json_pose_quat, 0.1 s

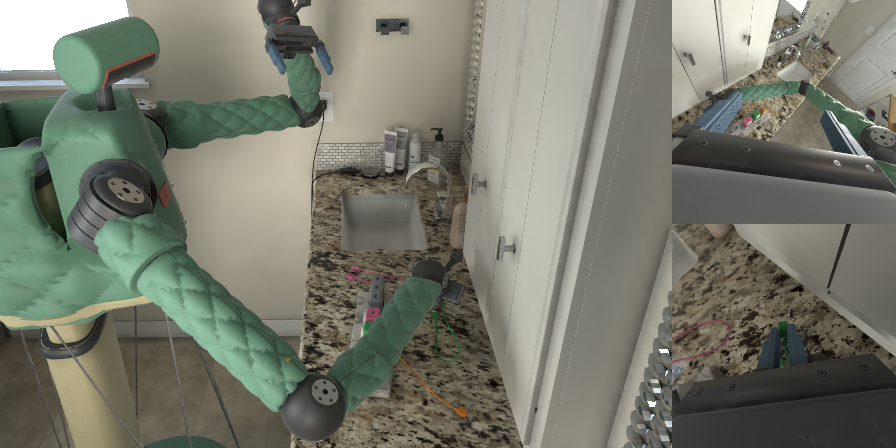R 862 -83 73, 48 52 -71, 73 -69 -1, 12. L 509 15 687, 23 -84 -49, -92 -36 17, 110. Base. Camera 372 -1354 1074, 12 86 -50, 99 -15 -2
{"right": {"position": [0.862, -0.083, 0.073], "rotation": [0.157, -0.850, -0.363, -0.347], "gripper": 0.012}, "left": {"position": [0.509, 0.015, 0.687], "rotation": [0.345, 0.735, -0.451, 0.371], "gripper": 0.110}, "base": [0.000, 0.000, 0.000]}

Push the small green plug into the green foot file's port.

{"right": {"position": [0.848, -0.091, 0.112], "rotation": [0.101, -0.825, -0.427, -0.356], "gripper": 0.000}, "left": {"rotation": [0.344, 0.735, -0.451, 0.371]}}
